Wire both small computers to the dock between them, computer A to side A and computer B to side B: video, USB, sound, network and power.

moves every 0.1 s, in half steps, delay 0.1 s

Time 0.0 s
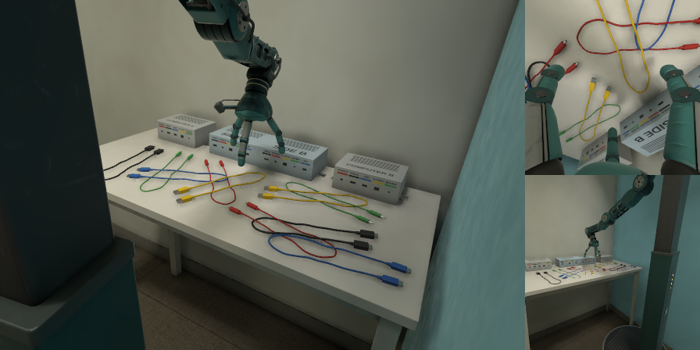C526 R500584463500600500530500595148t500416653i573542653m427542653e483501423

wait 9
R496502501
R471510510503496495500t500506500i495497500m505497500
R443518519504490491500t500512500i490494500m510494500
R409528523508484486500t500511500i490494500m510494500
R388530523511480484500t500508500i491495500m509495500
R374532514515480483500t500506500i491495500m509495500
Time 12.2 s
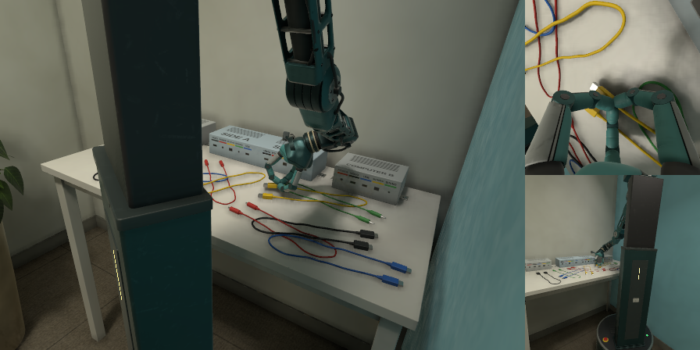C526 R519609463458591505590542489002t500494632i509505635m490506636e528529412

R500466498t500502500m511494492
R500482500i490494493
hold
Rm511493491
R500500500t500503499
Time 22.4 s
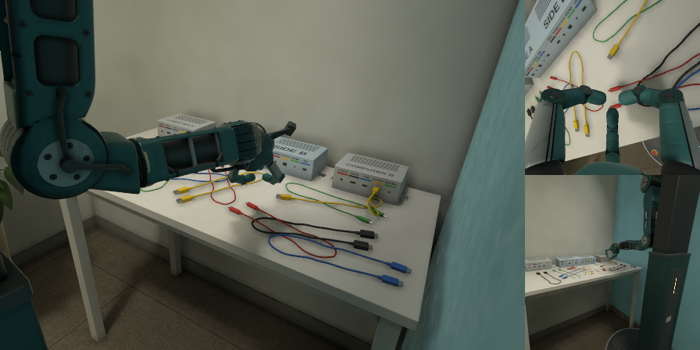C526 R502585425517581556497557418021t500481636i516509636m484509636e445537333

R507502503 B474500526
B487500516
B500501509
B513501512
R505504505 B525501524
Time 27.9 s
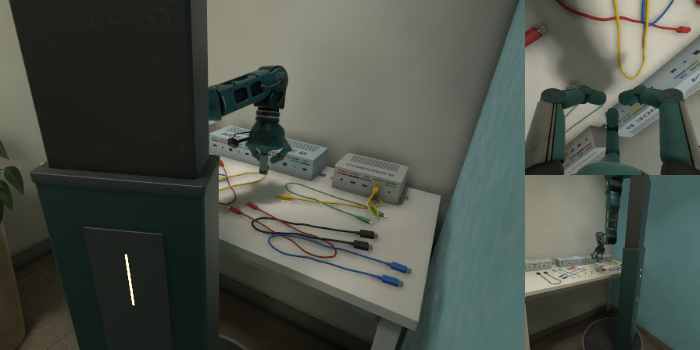C526 R511594463504591541508459591021t500481636i516509636m484509636e463539409

R555518467468444522500
R555522467468454535500
R546520473474470535500
R533518480481482530500
R523522481491492516500
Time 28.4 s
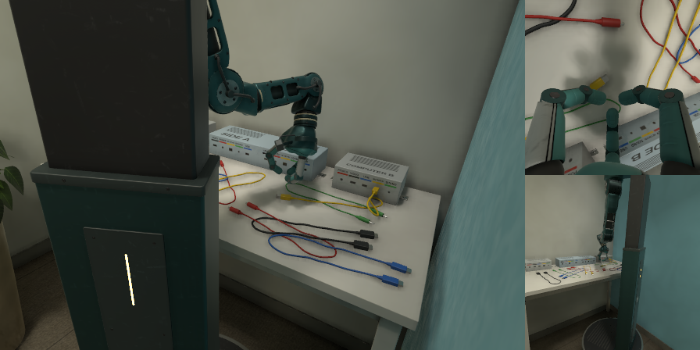C526 R523599454471595512471479593021t500481636i516509636m484509636e482535424

R519522482
R510514488500500500500
hold
hold
hold
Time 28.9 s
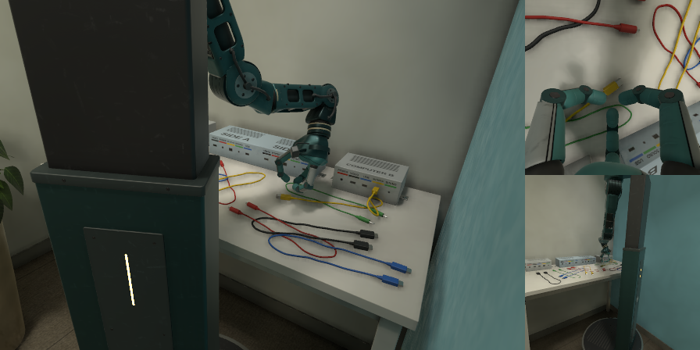C526 R527603450463593507469481593021t500481636i516509636m484509636e490532427

R498522502
R496542503498502500500
R496548501
R498540500
R498528500500502498500
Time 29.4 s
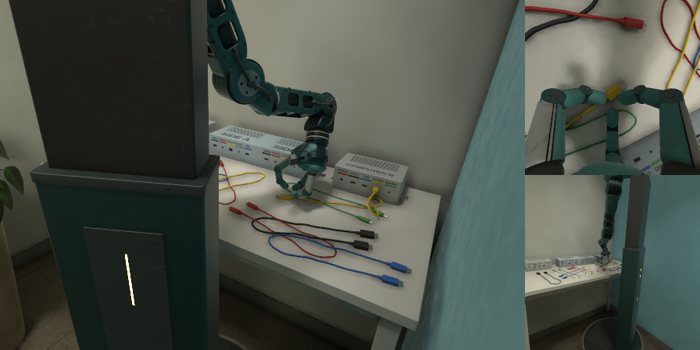C526 R527609450463593506470481593021t500481636i516509636m484509636e491531429

R500518500t500503500i498499500m502499500
R500512500t500501500i499499500m501499500
R500510500t500504498i495497498m505497497
Rt500507495i490494494m510494493
R500510500i491495496
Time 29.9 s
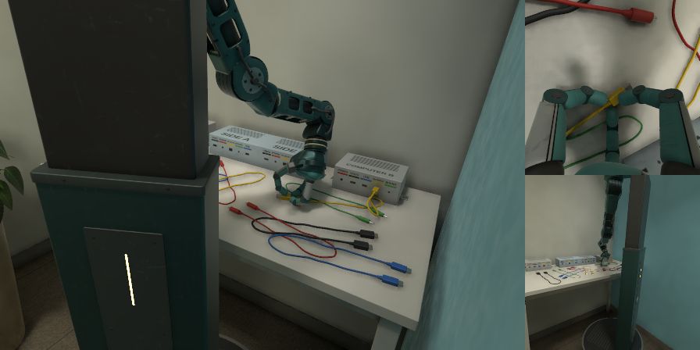C526 R527614451463593507470482594018t500483636i515509634m485508635e493530430

Rt500508495i489494494m510494493
Ri493496498
R498502498t500509495
R496496499i496497500m508495495
R496488499t500508496i495497500m509495495
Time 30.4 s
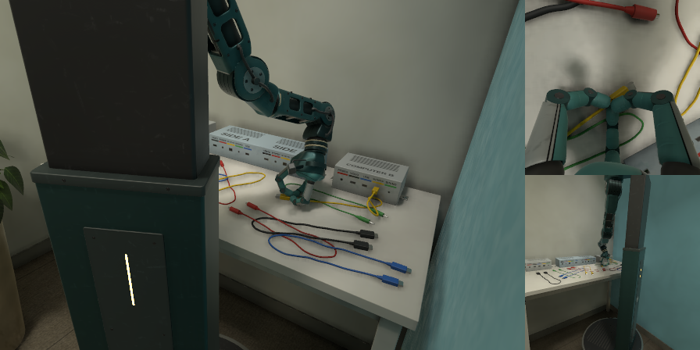C526 R527614451464593507470482594003t500488634i506503629m491505632e493530430

R498474498i495497499m510494494
R500458498t500506497i498499500m507496496
R500454500t500506497i497498499
R500460500m508496495
R498474500
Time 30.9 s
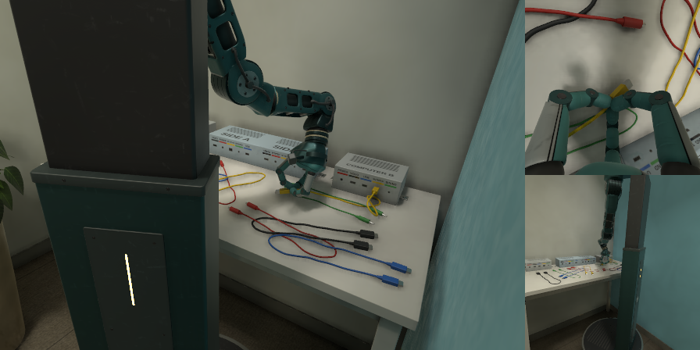C526 R527607451464593506470482594002t500489635i505503631m491505634e490532428

Rm508495495
Rt500506496i496498498
hold
hold
R492482512504502497500
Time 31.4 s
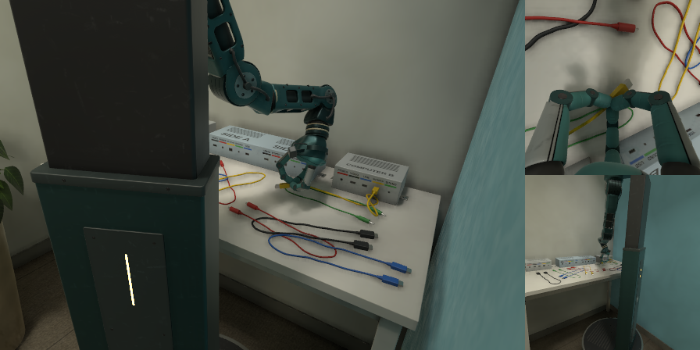C526 R526604451463593506470482594001t500490636i505503632m491505635e489532427

R484464521509508492500
R477466527519522482500
R472476524530536476500t500507495i495497497m510494493
R472486524535552481500t500508495i494496496m511494492
R476490523533564492500t500510494i492496495m512493491
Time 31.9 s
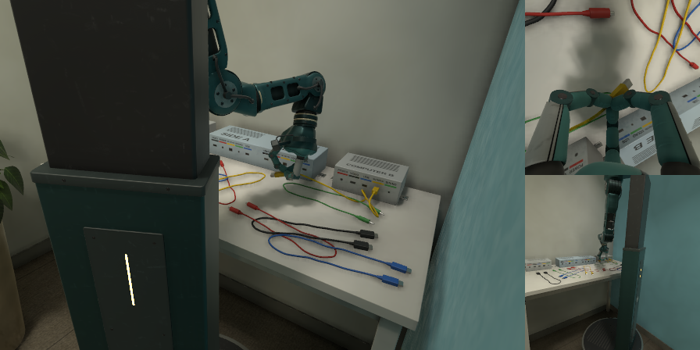C526 R522597457482593531490467594001t500490636i505503633m491505636e476537419

R480498522529570503500t500509494i493496495m511494491
R482502522526572509500t500508495i495497497m510494493
R482504524521572516500
R482504522517570523500
R482504522512568530500i494497496
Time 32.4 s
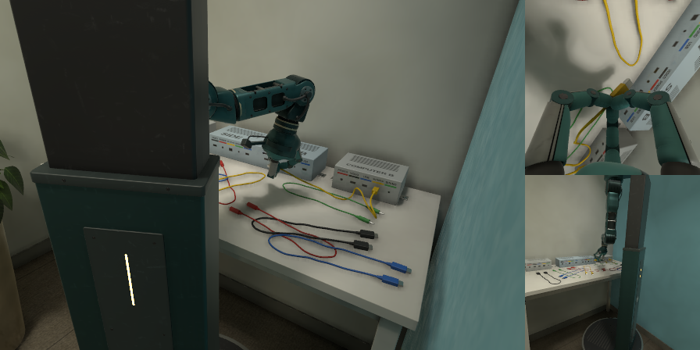C526 R518597464501585553543451576001t500490637i505503633m491505636e468538413

R484506525508568533500
R487512529501568536500t500509494i493496495m511493491
R491516530497566537500t500510493i492495494m513493490
R498522531501568524500t500508494i494497496m510494492
R501528528506570509500t500509494i493496495m512493491
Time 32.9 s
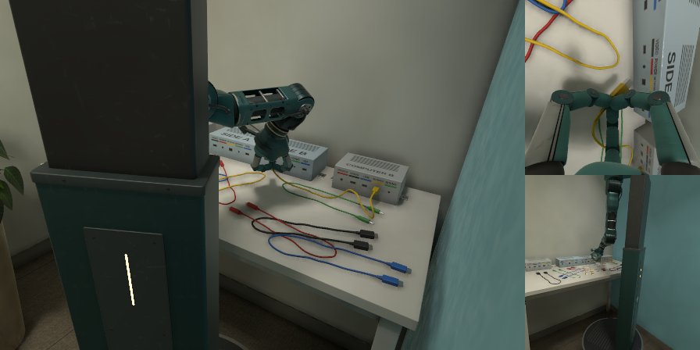C526 R515599471509584553589469533001t500490637i505503634m491505637e468538412

R502528524508566499500m511494491
R509524525507556497500t500510493i492495494m512493490
R513516528506536497500t500511492i491495493m514492489
R518512529502516498500i490494492m514492488
R514506522t500510493i492495494m513493490
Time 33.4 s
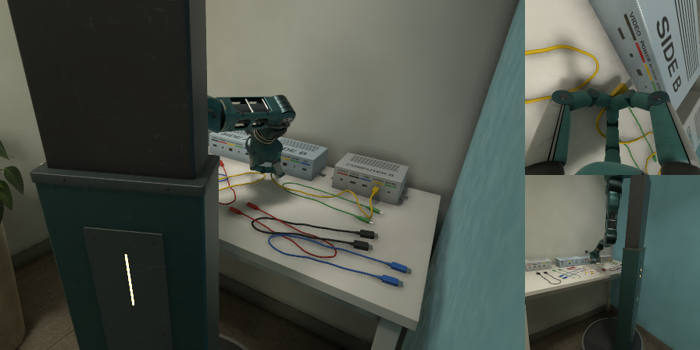C526 R517605478533582547594469488001t500490637i505503634m491505637e463539410

Rt500509494i494496496m511494492
hold
hold
Ri493496495
hold
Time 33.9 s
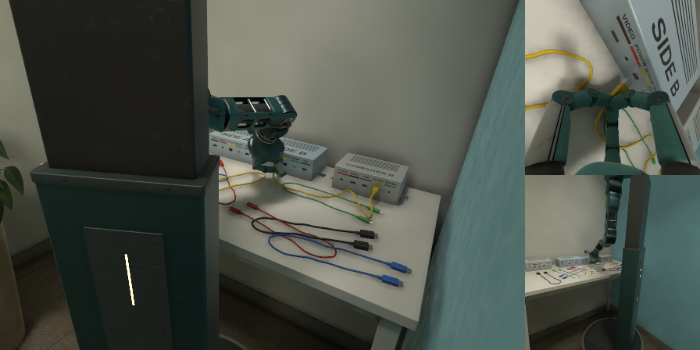C526 R518606479533582547594469488001t500490637i505503634m491505637e465539411

hold
hold
hold
hold
hold
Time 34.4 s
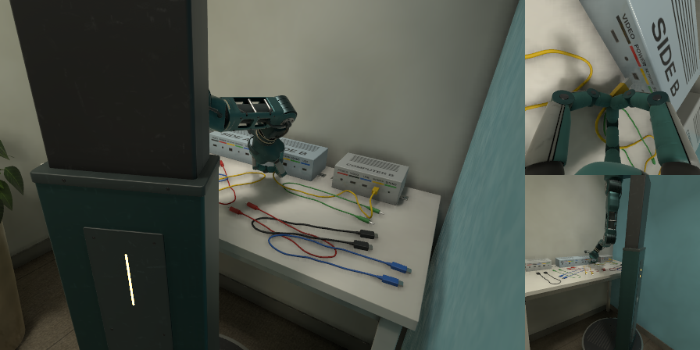C526 R519606480533582547594469488000t500490637i505503634m491505637e465539411

hold
hold
hold
hold
hold
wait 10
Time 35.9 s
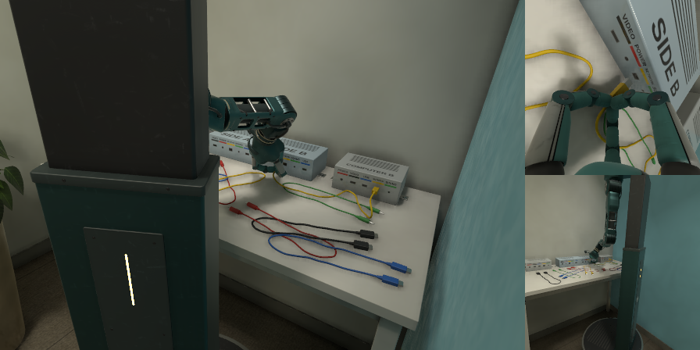C526 R519606479533582547594469488001t500490637i505503634m491505637e465539411

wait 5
R503498506501504506500
R508498511502508510500
R510498512502508510500
R506500511
R504500509500502502500
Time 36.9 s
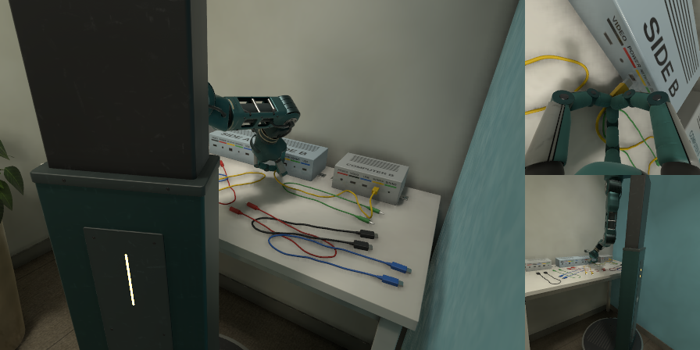C526 R520606481531583546595474484001t500490637i505503634m491505637e467538413

R503500507
R506500509
R506500511
hold
Rt500510493i492495494m513493490
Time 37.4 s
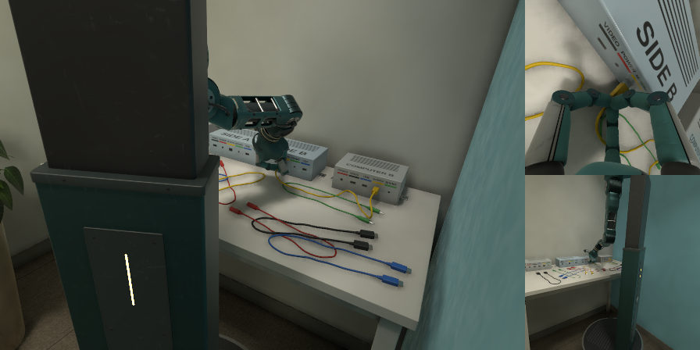C526 R521606483530583546595475483000t500490637i505503634m491505637e469538414

Rt500511492i491495493m514492489
Rt500512491i490494491m515491487
R503498504t500514490i487493489m517490485
R508498509t500517486i484491484m521488480
R511498516m521488479
R514498520502500500500i483490484
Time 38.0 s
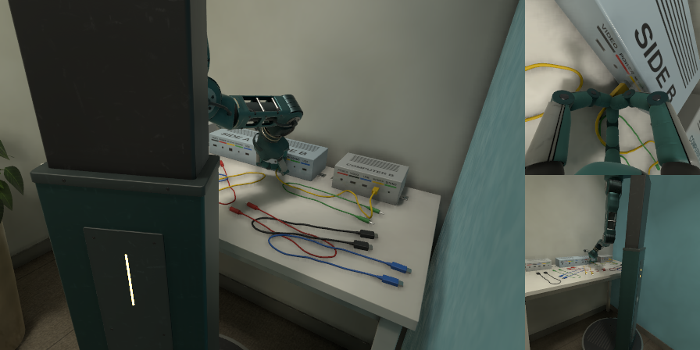C526 R521606484530584546595475483000t500490637i505503634m491505637e470538415

R517496523
R519496525
R519494527
R520494529
R519496525
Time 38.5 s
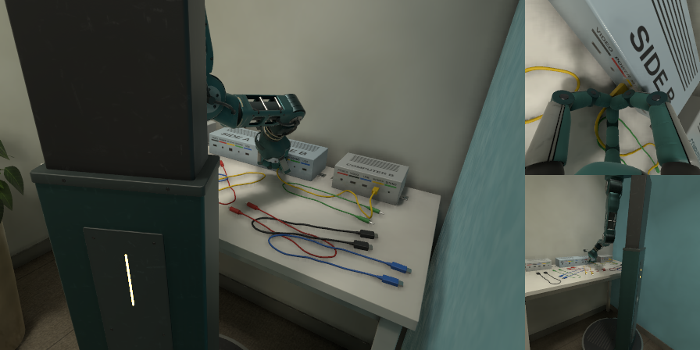C526 R522606485529584546596476483000t500490637i504502634m491505637e472538417

R511496516i484491484
R505498505
R500498500
R497500496
R497500496
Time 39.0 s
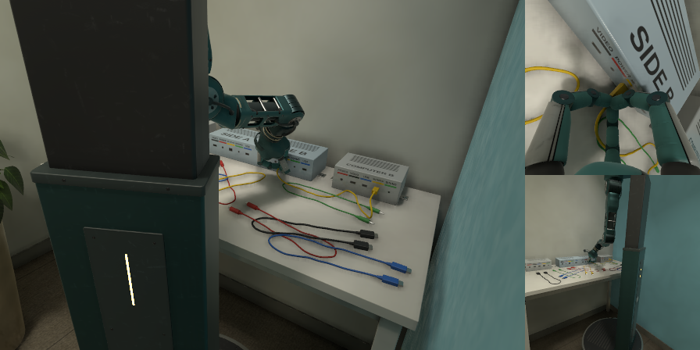C526 R522605485530583547595475483000t500490637i504503634m491505637e471538416

hold
Rt500516487i485491486m520488481
Rt500518486i483490484m522488479
R497500496t500517486i484491484
Rt500512489i489494489m516491485
Rt500501495i501501497m504498494
Rt500493499i509505502m495503499
Rt500492499i510506502m493504499
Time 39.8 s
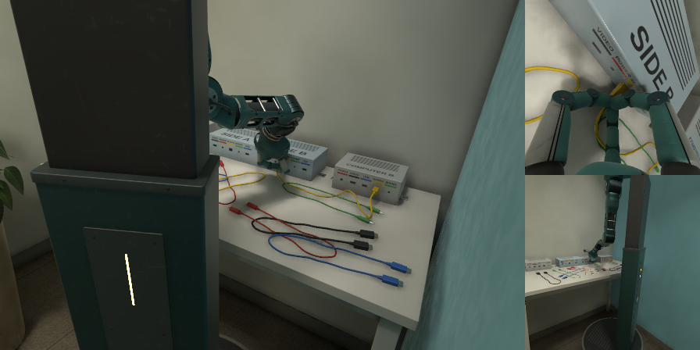C526 R522605485531583547595475483001t500490637i505503634m491505637e470538415

Rt500493501m492504501
Rm496502500
hold
Rt500501500m501500500
R497496494t500501500
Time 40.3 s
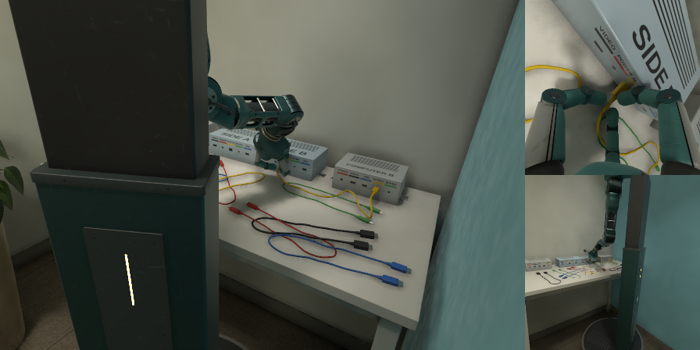C526 R521605484530583547595475483019t500482636i515509636m484509636e470538415

R493488485t500499500i502501500m499500500
R487474476
R481462475
R464462493498496500500
R448468516496488501500
